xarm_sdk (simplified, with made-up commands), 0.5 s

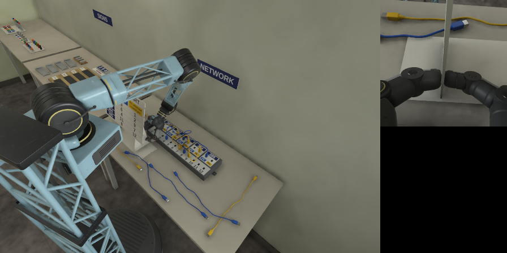R 494 26 53, -73 24 -64, 31 95 0, 0, tips 0 -13 157, 30 98 175, 0 8 160, -30 97 176. Base. Camera -250 -558 1050, 68 26 -69, 41 -91 6
arm.set_servo_cartesian([494.2, 25.8, 52.6, -179.7, -50.3, 161.7])
arm.set_gripper_position(0)
arm.move_thumb(0.0, -13.0, 157.4)
arm.move_index(30.3, 98.1, 174.9)
arm.move_middle(0.0, 8.3, 159.6)
arm.move_ring(-30.3, 97.1, 175.7)
base.move(0.0, 0.0, 0.0)

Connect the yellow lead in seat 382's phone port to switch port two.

arm.set_servo_cartesian([490.5, 27.6, 52.5, -179.7, -50.3, 161.7])
arm.move_thumb(0.0, -8.7, 155.4)
arm.move_index(30.3, 94.1, 175.9)
arm.move_middle(0.0, 0.7, 155.6)
arm.move_ring(-30.3, 94.0, 176.0)
